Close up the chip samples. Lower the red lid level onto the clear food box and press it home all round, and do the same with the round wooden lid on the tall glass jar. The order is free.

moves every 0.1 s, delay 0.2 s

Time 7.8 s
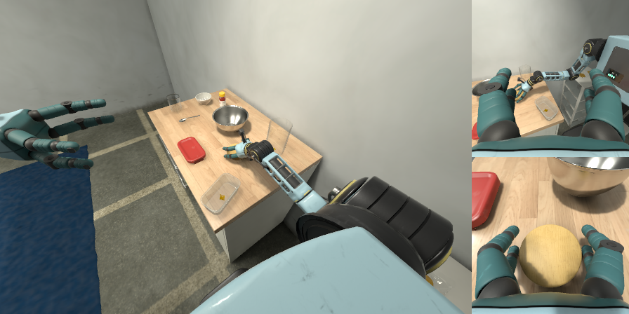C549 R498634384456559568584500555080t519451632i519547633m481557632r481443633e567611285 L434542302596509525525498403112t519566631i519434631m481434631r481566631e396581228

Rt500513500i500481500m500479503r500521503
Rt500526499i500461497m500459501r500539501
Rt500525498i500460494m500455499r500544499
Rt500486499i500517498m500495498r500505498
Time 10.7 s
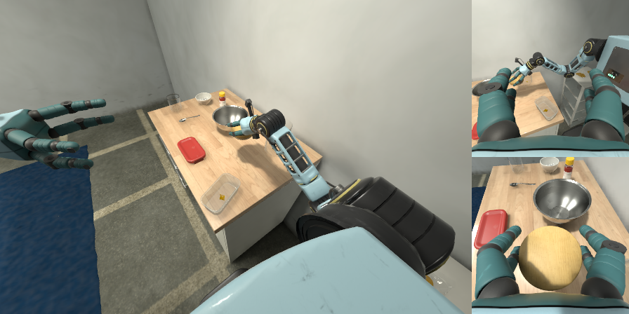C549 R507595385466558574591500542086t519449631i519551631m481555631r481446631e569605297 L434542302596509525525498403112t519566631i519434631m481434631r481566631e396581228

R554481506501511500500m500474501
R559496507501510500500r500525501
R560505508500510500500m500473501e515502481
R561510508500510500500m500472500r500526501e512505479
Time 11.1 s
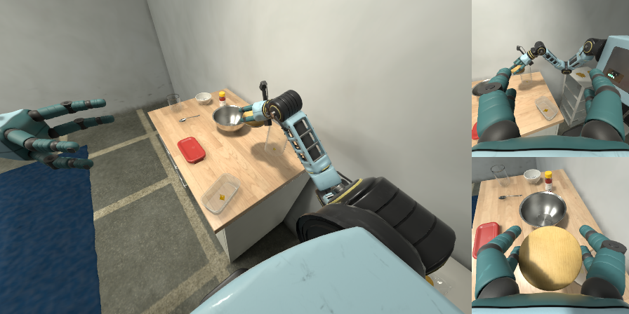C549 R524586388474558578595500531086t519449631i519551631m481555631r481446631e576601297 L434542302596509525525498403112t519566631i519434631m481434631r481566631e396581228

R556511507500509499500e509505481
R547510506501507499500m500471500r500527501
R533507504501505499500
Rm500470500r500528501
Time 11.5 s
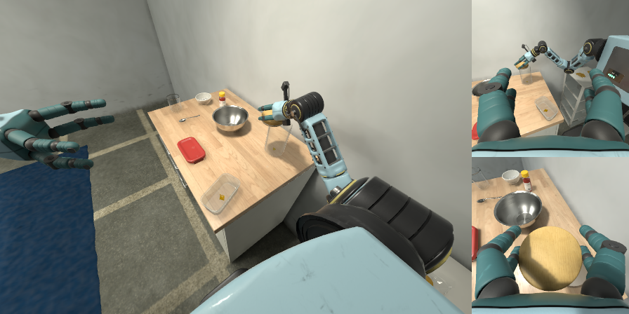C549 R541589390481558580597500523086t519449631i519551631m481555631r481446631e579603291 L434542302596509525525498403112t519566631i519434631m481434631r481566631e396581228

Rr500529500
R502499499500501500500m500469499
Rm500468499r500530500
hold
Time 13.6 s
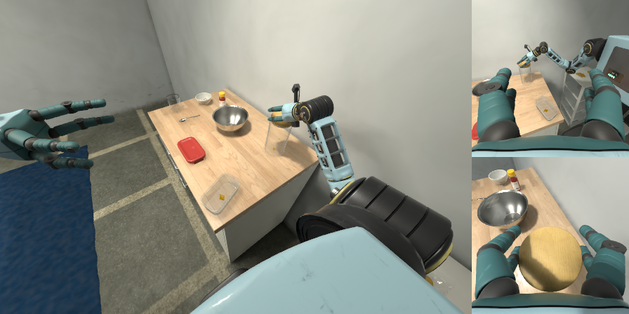C549 R547591391484557580598500519086t519449631i519551631m481554631r481446631e580603289 L434542302596509525525498403112t519566631i519434631m481434631r481566631e396581228

R500500499
R500502499m500458497r500539498
R500504500501500499500
R500505500
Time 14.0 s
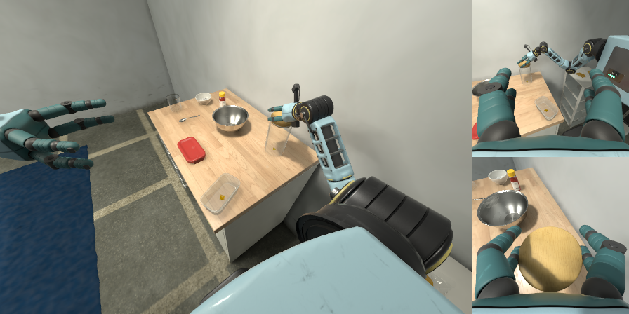C549 R547591391484557580598500519086t519449631i519551631m481554631r481446631e580603289 L434542302596509525525498403112t519566631i519434631m481434631r481566631e396581228

R500506499m500457496r500540497
R500506499
R500506499m500456496r500541497
R500506499
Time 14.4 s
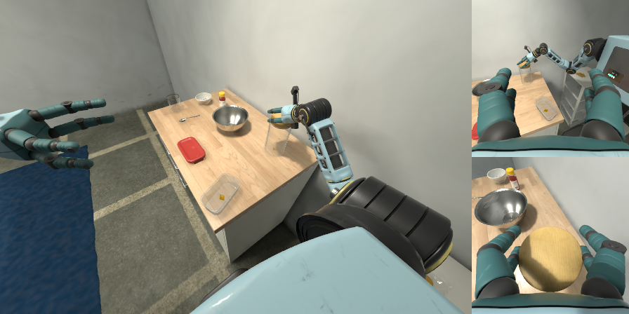C549 R547593392485557581598499519086t519449631i519551631m481555631r481446631e580604288 L434542302596509525525498403112t519566631i519434631m481434631r481566631e396581228

R500507498r500542497
R500507498m500455496
R500506498r500543496
R500506499
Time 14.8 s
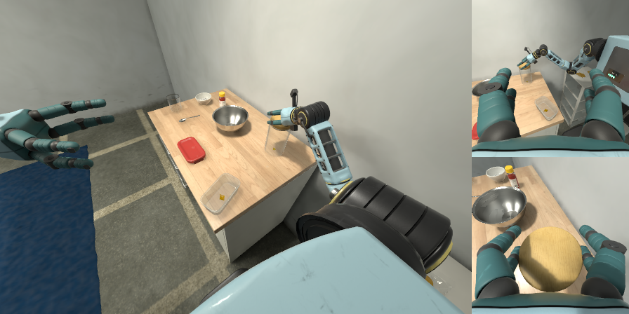C549 R547596392485557581598499519086t519449631i519551631m481554631r481446631e580605287 L434542302596509525525498403112t519566631i519434631m481434631r481566631e396581228

R500507499m500454496r500544496
R500509500
R500511500
Rr500545496
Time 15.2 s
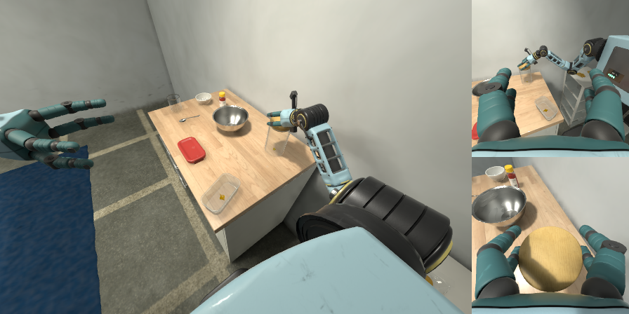C548 R547597393485556581598499519086t519449631i519551631m481555631r481446631e580605287 L434542303596509525525498403112t519566631i519434631m481434631r481566631e396581228

R501500500
hold
R501500500500500500500
hold
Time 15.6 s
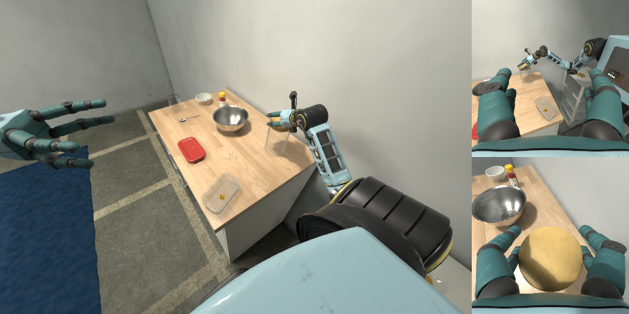C549 R547597392485557581598499519086t519449631i519551631m481555631r481446631e580605287 L433543303596509525525498403112t519566631i519434631m481434631r481566631e396581228

hold
hold
R500500499t500487500i500512500m500464504r500534504
R500499499t500485500i500515500m500470507r500529507
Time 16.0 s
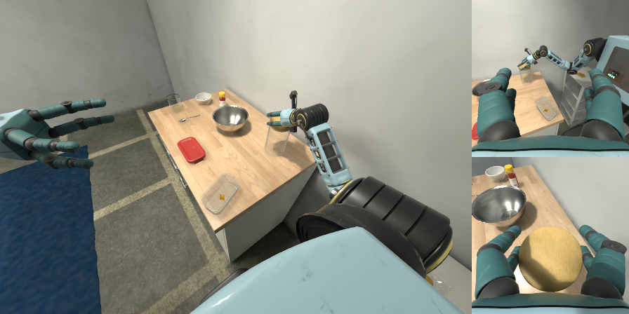C549 R547596392485556581598499519086t519449631i519551631m481555631r481446631e580605286 L434542303596509525525498403112t519566631i519434631m481434631r481566631e396581228

Rm500473507r500525507
Rm500474506r500524506
Rm500476505r500523505
R500502501m500478504r500522504
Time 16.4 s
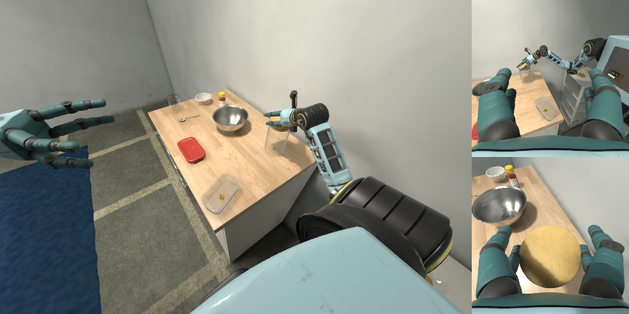C548 R547596392485556581598499519112t519434631i519566631m481556635r481443635e580605287 L433542303596509525525498403112t519566631i519434631m481434631r481566631e396581228

Rm500480503r500521504
Rm500482503r500519504
Rm500484503r500517503
Rm500486502r500516503
Rm500488502r500514503
Rm500490502r500513502
Rm500492501r500511502
Rm500493501r500509501
Rm500495501r500507501
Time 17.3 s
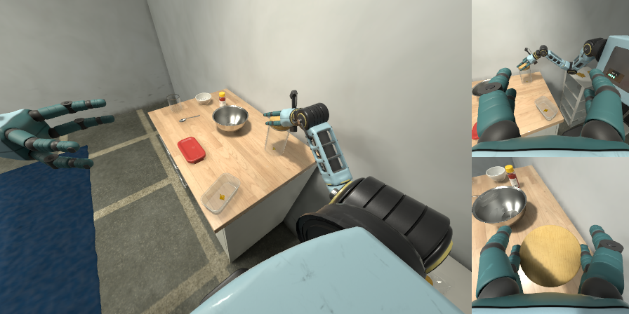C549 R547596392485556581598499519112t519434631i519566631m481557634r481443634e580605287 L434542303596509525525498403112t519566631i519434631m481434631r481566631e396581228

Rm500497500r500504500
Rm500499500r500503500
Rm500500499r500501500
Rm500501500r500499500
Rm500502499r500498500
Rm500503499r500497500
Rm500505498r500497499
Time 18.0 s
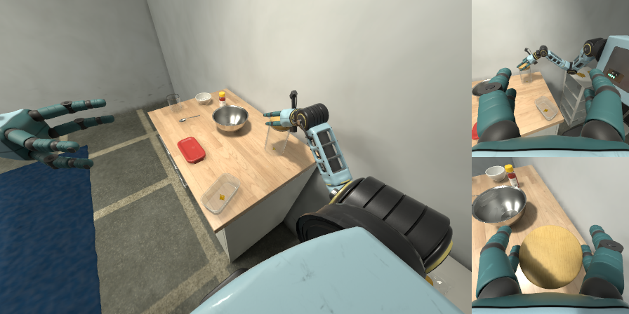C549 R547596392485556581598499519112t519434631i519566631m481559633r481441633e580605286 L434542303596509525525498403112t519566631i519434631m481434631r481566631e396581228

Rm500505498r500497499
Rm500505499r500497499
R500493498r500496499
R499482498r500497499
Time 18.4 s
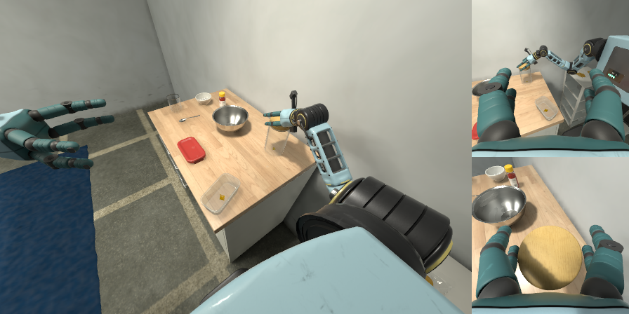C549 R547596392485556581598499519112t519434631i519566631m481564631r481437632e580605286 L434542303596509525525498403112t519566631i519434631m481434631r481566631e396581228

R488473497500499500500
R468470496499497500500
R450476494499494500500e489491529
R439485493499493500500e484494528
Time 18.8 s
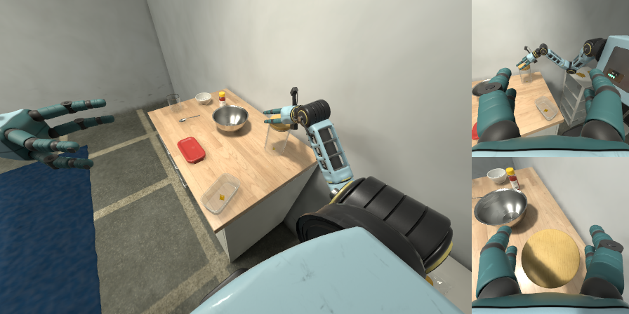C549 R543590392484557581598499520112t519434631i519566631m481567631r481434631e580602291 L434542303596509525525498403112t519566631i519434631m481434631r481566631e396581228

R434495492500492500500e480497524
R433505491500491500500e481499519
R433513491500491500500e487495518
R434520491499492500500e487495516
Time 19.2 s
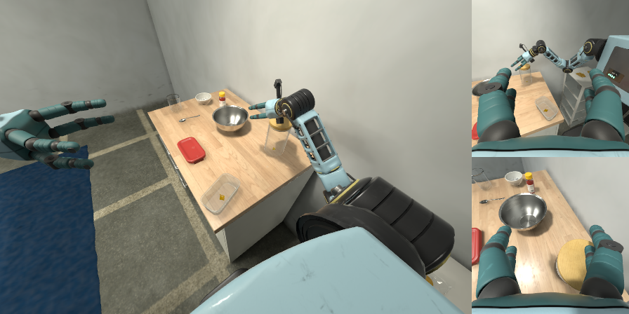C549 R525587390479557579596499527112t519434631i519566631m481566631r481434631e575601299 L434543303596509525525498403112t519566631i519434631m481434631r481566631e396581228

R436525492499492501500e489493517
R437529492499492501500e485496515
R438531492499492501500e487491519
R437531491499491501500e490483524
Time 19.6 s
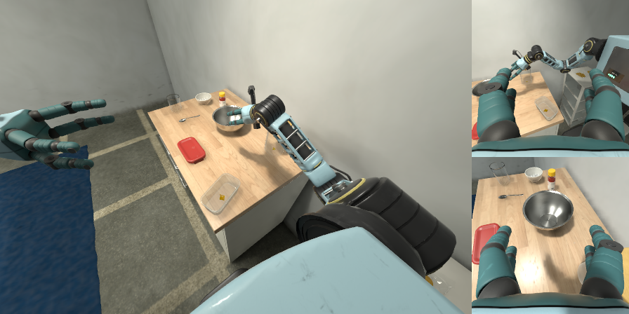C549 R500595387471558576593499536112t519434631i519566631m481566631r481434631e570599305 L434542302596509525525498403112t519566631i519434631m481434631r481566631e396581228

R438531492500491501500e490475530
R439532492499491500500e486472532
R441532492499492500500e479472531
R441531492499492501500e471474528
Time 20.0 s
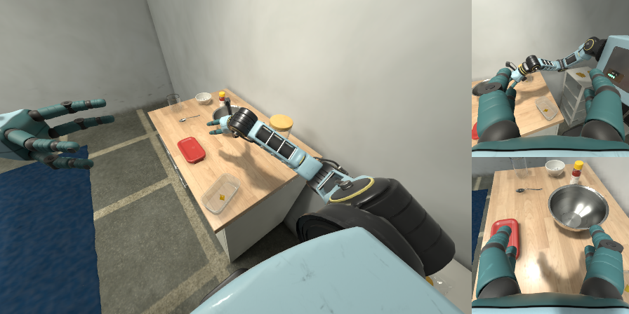C549 R481604385466559573590499543112t519434631i519566631m481566631r481434631e566592314 L434542302596509525525498403112t519566631i519434631m481434631r481566631e396581228

R440531493499492501500e465478524
R440531493499491501500e458482519
R444528493499492500500e457487513
R454522493499493500500e462491508
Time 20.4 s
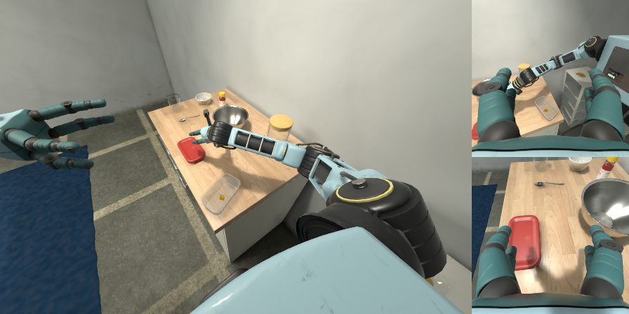C549 R458616382459559569586499551112t519434631i519566631m481566631r481434631e554585322 L434542302596509525525498403112t519566631i519434631m481434631r481566631e396581227

R468515494e473496503
R483508496500497501500e484498501
R493503497
hold
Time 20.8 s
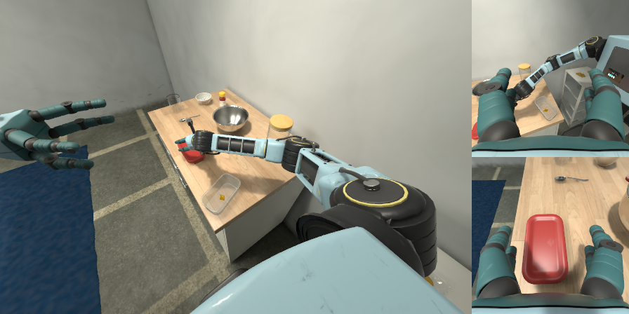C549 R446622381455560566583499556112t519434631i519566631m481566631r481434631e545583324 L434542302596509525525498403112t519566631i519434631m481434631r481566631e397581227

hold
hold
hold
hold
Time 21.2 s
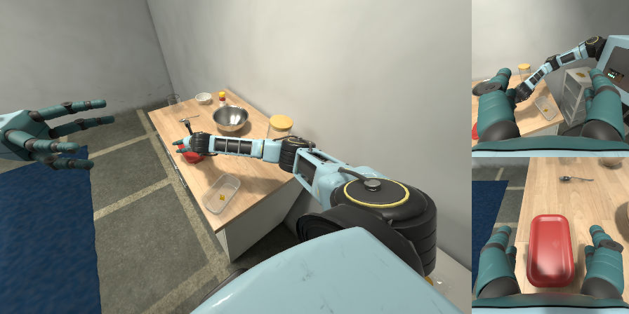C549 R445623381454560566582500557112t519434631i519566631m481566631r481434631e544583324 L434543302596509525525498403112t519566631i519434631m481434631r481566631e397581227

hold
R501500500
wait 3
R499505501
R498511504e492498501
R495520508e487495502
R493525511t500502500i500498500m500498500r500502500e482494503
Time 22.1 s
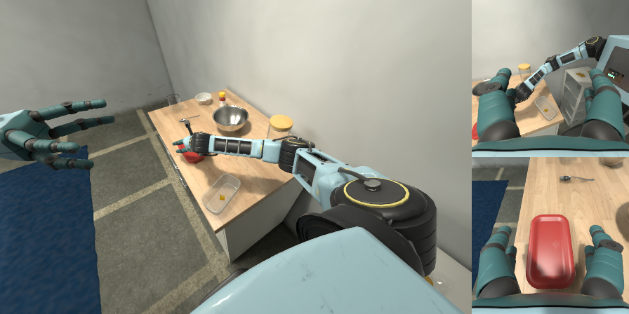C549 R444625381454560566582500557112t519434631i519566631m481566631r481434631e543583324 L434543302596509525525498403112t519566631i519434631m481434631r481566631e397581227

R493525510t500508503i500487504m500488504r500512504e481495501
R495520508t500503500i500497500m500497500r500503500e483497500
R497512504t500509502i500485503m500485503r500515503
Rt500498498i500504498m500503498r500497498
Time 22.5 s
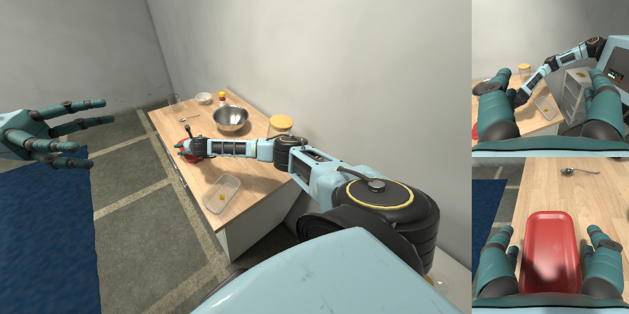C549 R442633385454560566582500557104t519439632i519559633m481560633r481440633e538581324 L434543302596509525525498403112t519566631i519434631m481434631r481566631e397581227

Rt500505501i500490502m500491502r500509502
Rt500501498i500501498m500506498r500494498
Rt500503500i500501500m500500499r500500499
Rt500508501i500488501m500484502r500516502
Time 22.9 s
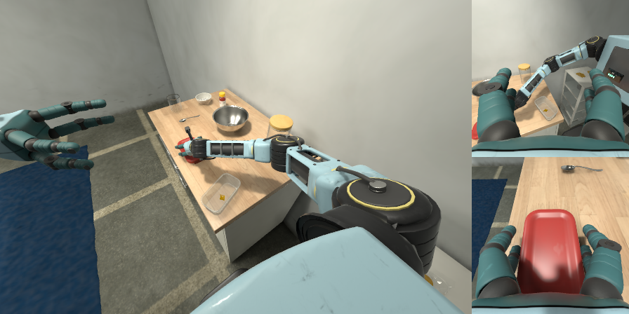C549 R441634386454560566582500557094t519443632i519554633m481560632r481440633e537581325 L434543302596509525525498403112t519566631i519434631m481434631r481566631e397581227

Rt500522502i500466500m500462501r500538501
Rt500531500i500452494m500449496r500551496
Rr500549495
R501498499t500484497i500524497m500496498r500504498
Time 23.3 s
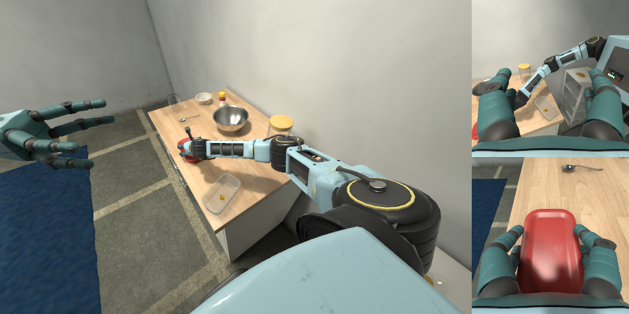C549 R441634386454560566582500557034t519469633i519519632m481555633r481445633e537581324 L434543302596509525525498403112t519566631i519434631m481434631r481566631e397581227

R501492499t500476498m500496498r500504498
R501484499t500480498m500495498r500505498
R501470499m500493499r500507499
R501461499m500492500r500508500
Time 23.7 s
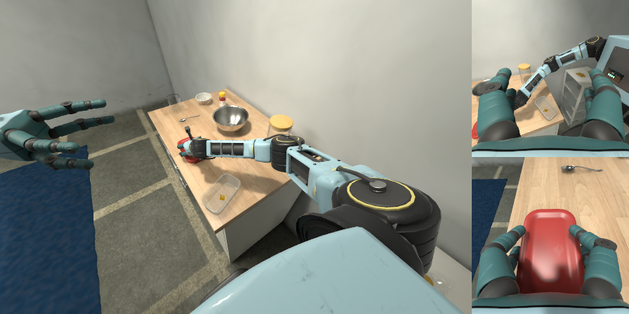C549 R441632385454560566582500557078t519450631i519545632m481556630r481444630e538581325 L434543302596509525525498403112t519566631i519434631m481434631r481566631e397581227

R500467499m500491501r500509501
hold
Rm500490502r500510502
Rm500489502r500511502
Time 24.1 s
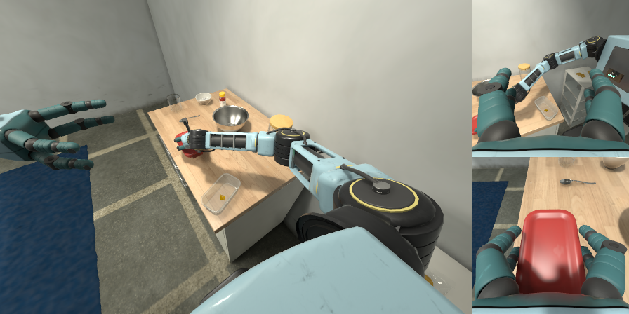C549 R441622386454560566582500557085t519449631i519551631m481555629r481445629e539577327 L434543302596509525525498403112t519566631i519434631m481434631r481566631e397581227

hold
Rm500488502r500512502
R502498498r500513502
R506497492500503500500m500487503r500514503
R511495484500508500500m500486503
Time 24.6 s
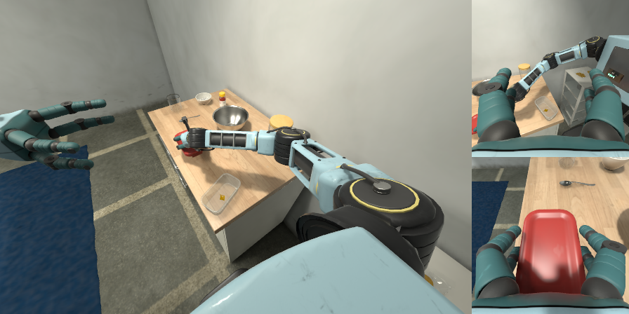C549 R442622385454560566582500557085t519449631i519551631m481555630r481445630e540577327 L434543302596509525525498403112t519566631i519434631m481434631r481566631e397581227

R517492472500514501500m500485503r500515503e507497502
R523490463500519501500m500484502r500516502e506487506
R527488458500522501500m500484502r500517502e502481508
R529488457501523501500m500483502e498483506
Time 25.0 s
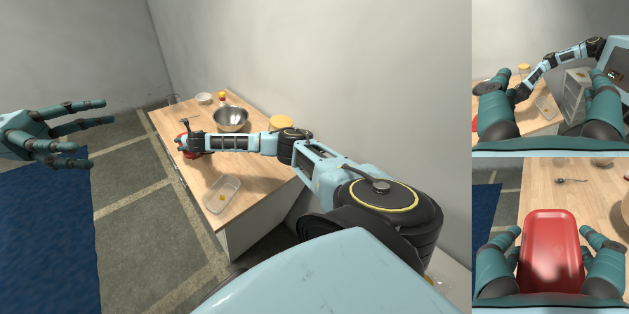C549 R446620378463559571589501546086t519449631i519551631m481555631r481445631e542575328 L434542302596509525525498403112t519566631i519434631m481434631r481566631e397581227

R530488456500524501500m500482502r500518502e494488504
R530488456500524501500r500519502e489488503
R529487456500524501500m500481502e485487503
R529488455500524500500m500480501r500520501e480484503
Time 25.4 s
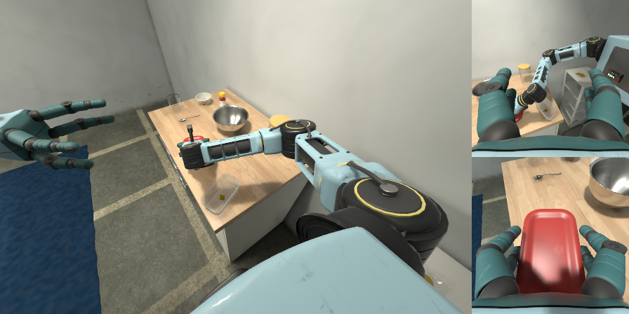C549 R458615362484559579598503518086t519449631i519551631m481555631r481445631e542570330 L434542302596509525525498403112t519566631i519434631m481434631r481566631e397581227

R530488454500524500500r500521501e478481503
R531488454500524500500m500479501e476479502
R531490454500525500500m500478501r500522501e474477501
R530493454500525500500e465463499
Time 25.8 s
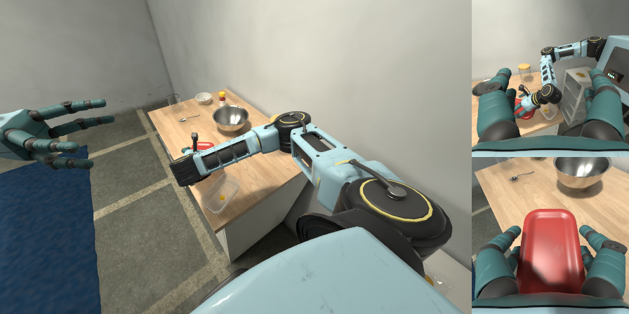C549 R467612349501559581600505495086t519449631i519551631m481555631r481445631e537564331 L434542302596509525525498403112t519566631i519434631m481434631r481566631e397581228

R529498456500525500500m500477501r500523501e460455496
R528502459500525500500r500524501e460457493
R529507461500525499500m500476501e463468489 Le500499501
R528510463500524499500r500525501e468479488
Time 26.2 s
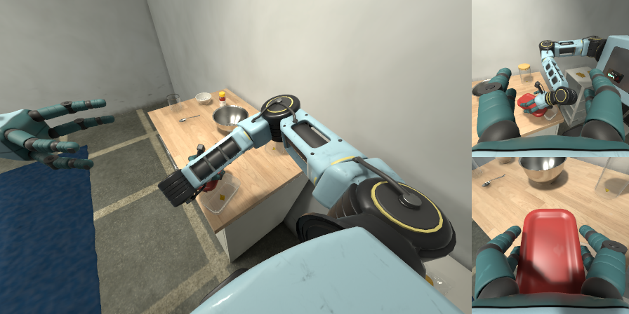C549 R478611333524559577594507466086t519449631i519551631m481554631r481446631e526552330 L434542302596509525525498403112t519566631i519434631m481434631r481566631e397581228

R524512467500521500500m500475501e474489489
R519510474500517500500m500474501r500526501e482496492
R512507483500511500500r500527501
R507503492m500473501
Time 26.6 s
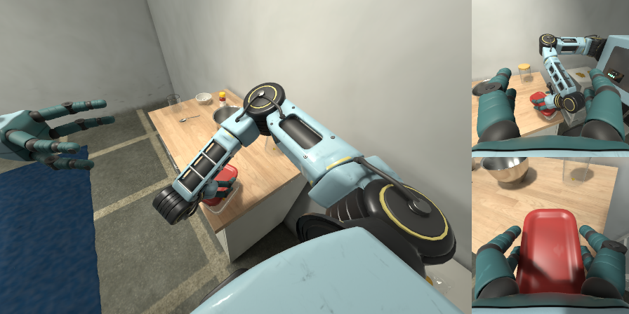C549 R485615324539558571585507447086t519449631i519551631m481554631r481446631e516547326 L434543302596509525525498403112t519566631i519434631m481434631r481566631e397581228

Rr500528500
Rm500472500
Rr500529500
Rm500471500r500529500
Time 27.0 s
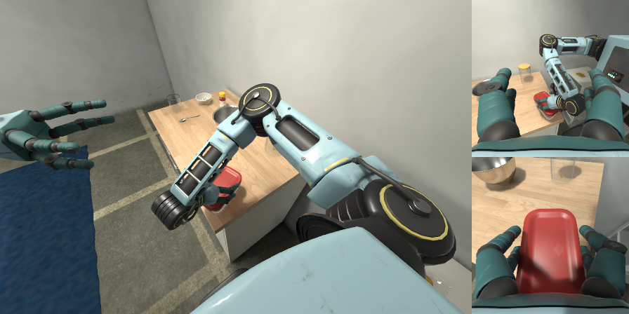C549 R487616322543558569582507443086t519449631i519551631m481554631r481446631e515547326 L434543302596509525525498403112t519566631i519434631m481434631r481566631e397581227

R501501499m500470500r500530500
R502503499499500501500
R503505499m500469500r500531500e500497500
R503506499498500502500e499497499
R502506499m500468500r500532499e500497500
R502506499e497498498
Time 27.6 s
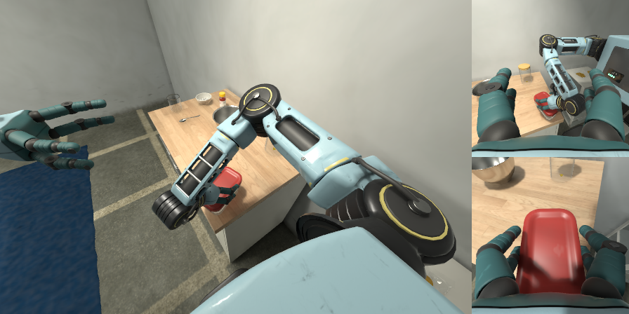C549 R487617321543559568582507443086t519449631i519551631m481554631r481446631e515547326 L434543302596509525525498403112t519566631i519434631m481434631r481566631e397581227

R501507499m500467499r500533499e496498498
R501507499e493497496
R500507499m500466499r500534499e494496497
R500506500e493497496
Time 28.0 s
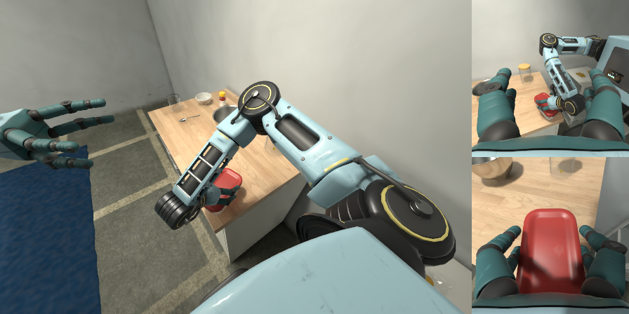C549 R487619321542560568582507443086t519449631i519551631m481554631r481446631e514546325 L434542302596509525525498403112t519566631i519434631m481434631r481566631e397581228

R499505501m500465499r500535499e495497497
R499504503499500500500e497496498
R499503504498500498500m500464499r500536498e497497498
R499503504497500496500
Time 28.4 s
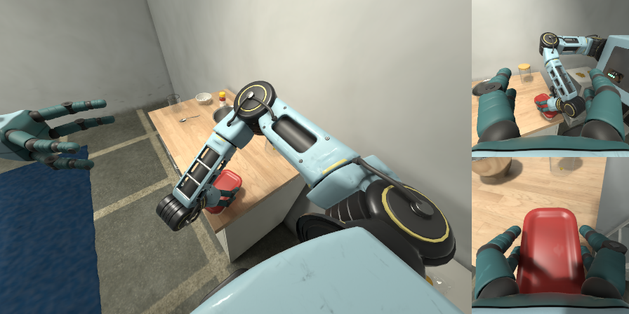C549 R487622322542560568582507443086t519449631i519551631m481554631r481446631e512545324 L434543302596509525525498403112t519566631i519434631m481434631r481566631e397581228

R500504503496500496500m500463498r500537498
R501505502496500497500
R501505501m500462498r500538498
R501506500m500461498
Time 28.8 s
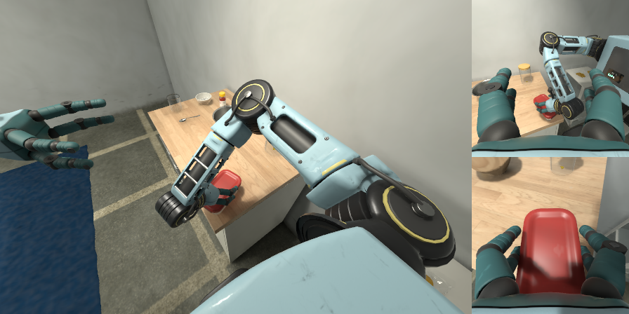C549 R487623323545561565582501443086t519449631i519551631m481554631r481446631e512545324 L434542302596509525525498403112t519566631i519434631m481434631r481566631e397581228

R501506500r500539498
R501507500
R502508500m500460497
R502510500r500540497
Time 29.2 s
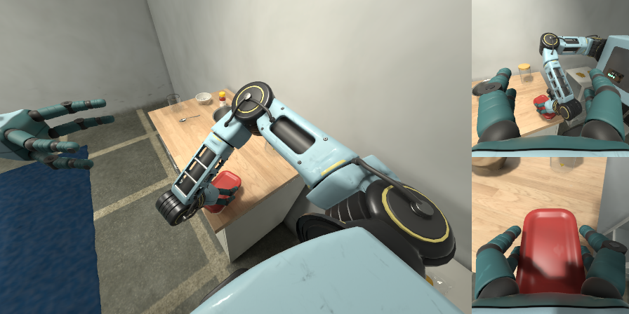C549 R486625324545561565582500443086t519449631i519551631m481554631r481446631e512546324 L434542302596509525525498403112t519566631i519434631m481434631r481566631e396581228

R501500500m500459497r500541497
hold
Rm500458497r500542497
hold
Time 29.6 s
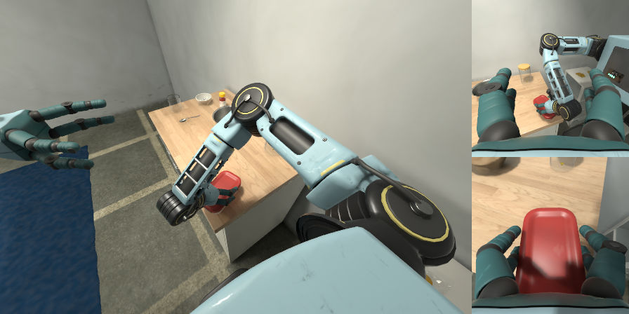C548 R486625324545562564582500443086t519449631i519551631m481554630r481446631e512546325 L434543303596509525525498403112t519566631i519434631m481434631r481566631e396581228

Rm500457497r500543496
hold
Rt500493500i500507500m500462501r500538500
R501500500t500487501i500515501m500471507r500529507
R501499500t500488500i500514500m500474507r500527507
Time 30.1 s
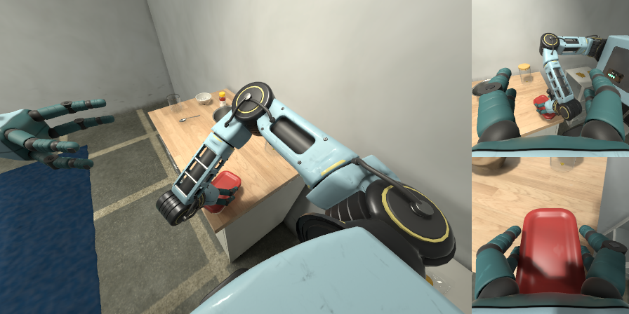C549 R486625323545562564582500443086t519449631i519551631m481554631r481446631e512546324 L434542302596509525525498403112t519566631i519434631m481434631r481566631e397581228

Rt500492500m500476507r500524507
Rm500477506r500524506
Rt500499500i500501500m500478505r500522505
Rm500478505r500521504
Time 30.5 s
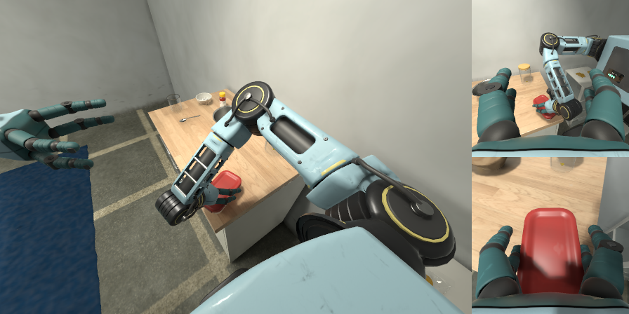C548 R486624323545562564582500443112t519434631i519565631m481559634r481443635e512545325 L434542303596509525525498403112t519566631i519434631m481434631r481566631e397581228

Rm500479504r500520504
Rm500480504r500518503
Rm500482503r500517503
Rm500483503r500515503
Rm500485502r500513502
Rm500487502r500512502
Rm500488502r500510502
Rm500490502r500508501
Rm500492502r500507501
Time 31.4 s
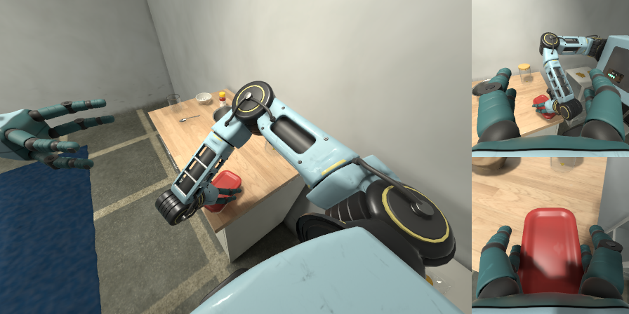C549 R486624323545562564582500443112t519434631i519566631m481559634r481442634e512545324 L434542302596509525525498403112t519566631i519434631m481434631r481566631e397581228

Rm500494501r500505501
Rm500495501r500504501
Rm500497501r500502501
Rm500498501r500501500
Rm500499500r500499500
Rm500499500r500499500
Rm500501500r500498499
Rm500502500r500498499
Rm500503499r500497499
Rm500503499r500496499
Rm500503499
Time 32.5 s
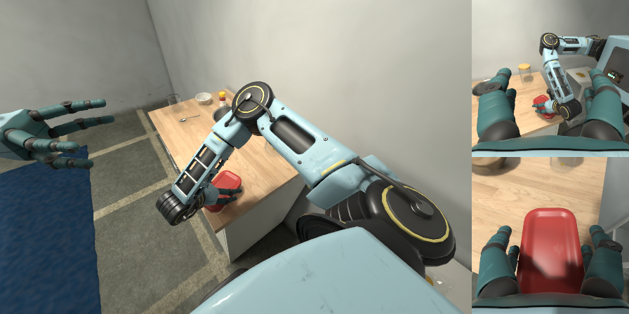C549 R487625323545562564582500443112t519434631i519566631m481563632r481436632e512546324 L434542302596509525525498403112t519566631i519434631m481434631r481566631e397581228

Rm500503499
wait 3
R501490499
R500479498
R495467491e496470494
